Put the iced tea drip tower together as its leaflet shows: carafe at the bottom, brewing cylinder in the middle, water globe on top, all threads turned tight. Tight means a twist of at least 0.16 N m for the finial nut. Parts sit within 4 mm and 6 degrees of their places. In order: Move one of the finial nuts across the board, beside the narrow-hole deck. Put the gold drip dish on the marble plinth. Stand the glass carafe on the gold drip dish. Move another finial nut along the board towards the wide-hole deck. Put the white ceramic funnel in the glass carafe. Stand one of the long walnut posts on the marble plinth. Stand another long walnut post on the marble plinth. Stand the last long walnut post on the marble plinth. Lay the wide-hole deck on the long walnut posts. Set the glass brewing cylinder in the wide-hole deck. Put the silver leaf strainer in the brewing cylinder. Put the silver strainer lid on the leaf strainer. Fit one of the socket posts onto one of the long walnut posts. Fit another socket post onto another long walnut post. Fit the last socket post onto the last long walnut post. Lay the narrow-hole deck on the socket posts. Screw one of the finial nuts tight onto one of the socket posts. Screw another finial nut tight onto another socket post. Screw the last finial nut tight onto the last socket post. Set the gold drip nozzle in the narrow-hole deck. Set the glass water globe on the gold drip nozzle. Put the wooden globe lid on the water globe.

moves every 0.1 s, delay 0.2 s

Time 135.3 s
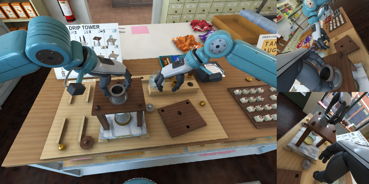C551 R530595331500600500401500516035t515522624i524572626m507572626e611558287 L483579315499600501419500441046t515484624i524424625m507423625e395547283

L500503500
hold
L500504500
L500500500
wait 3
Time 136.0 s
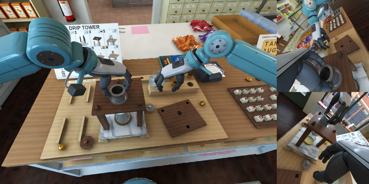C551 R530595331500600500401500516035t515522624i524572626m507572626e611558287 L483579315499600501419500441046t515485624i524424625m507423625e395547283

hold
hold
R496505501500503500500t500501500i500498500m500499500 Lt500487498i500507499m499507498
R492511501500508500500t500505499i500496499m500497499 Lt500497500i500502500m500502500
R489518501500514500500t500502500i500498500m500498500 Lt500501500i500499500m500499500
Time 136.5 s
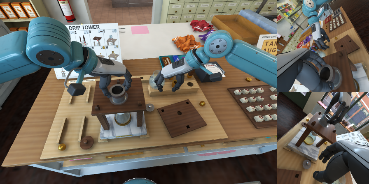C551 R530595331500600500402500518034t515522624i524571626m507571626e610559287 L483579315499600501419500441046t515485624i524424625m506423625e395547283

R486522502500518500500 Lt500501500i500498500m500498500
R484526502500523500500i500501500 Lt500501500i500498500m500498500
R482528502500527500500 L499499500t500502500i500497500m500498500
R482529502501528500500 L500493500t500506500i500493500m500493500
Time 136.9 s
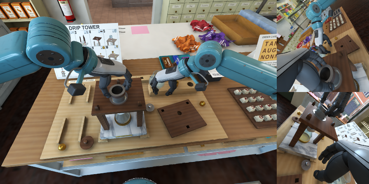C551 R524605331500600500410500543030t515524624i524569626m507570626e608563287 L483579315499600501419500441051t515487624i525422625m506421625e395547283

R483530502501527500500 L499486500t500507500i499492500m500492500
R486530502501524500500 L497480500500501500500t500505500
R489528501501520500500 L493478501
R494523500500512500500 L485481501500502500500i500499500
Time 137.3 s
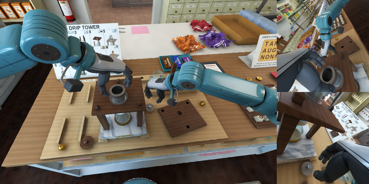C551 R517617332500600500433500574031t515524624i524570625m507570626e601573288 L482574315499600502419500442065t515493624i524414625m506414625e395545283

R498517500500505500500 L477487501500503500500i500499500
R500509500 L468493502500503500500
L461498502500504500500
L453504502499506500500
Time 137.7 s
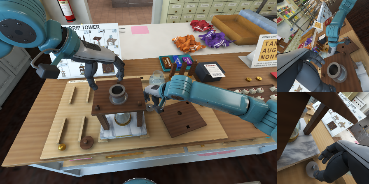C551 R515625332500600500442500581031t515524624i524570625m507570626e598578286 L471568316500600502416501445066t515494624i524413625m506413625e389543278

L447508503499507500500
L442512504499507500500
L440514504499507501500e478502465
L439515503500507501500e482500467
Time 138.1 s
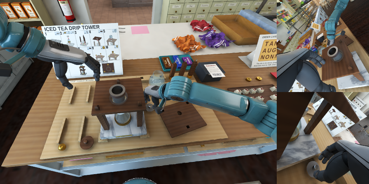C551 R515625332500600500441500581031t515524624i524570625m507570626e598578286 L451571317500600501412501453067t515494624i524413625m506413625e377545263

R500500501 L441515503500507500500e486501471
L446514503499506500500e491501479
L454512503499505501500e495500487
L467508502500504501500
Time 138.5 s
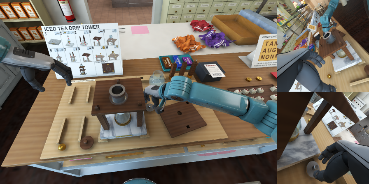C551 R515624333500600500441500581031t515524624i524570625m507570626e598578286 L426577319501600500408501461067t515494624i524413625m506413625e371545251

L479505501
L490503501
L497501500
hold
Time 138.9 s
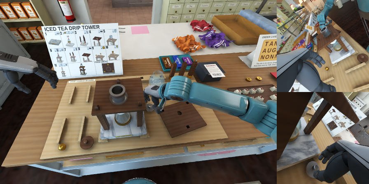C551 R515625333500600500441500581031t515524624i524570625m507570626e598578286 L416580319500600500406500465067t515494624i524413625m506413625e370546248

hold
R500503500
R500507500
R500510500
R500510500
